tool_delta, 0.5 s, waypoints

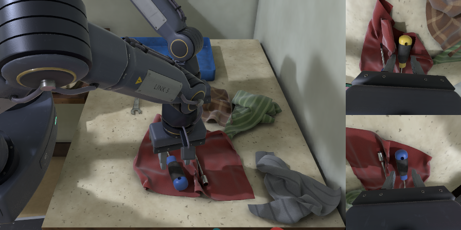R 5 564 595, -5 98 19, -96 0 -27, 45. L 38 572 728, 4 99 -15, 97 0 25, 42. Base. Camera 611, 0 59 81, 100 0 0

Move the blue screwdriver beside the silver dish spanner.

R501500508 L501500506500500500500
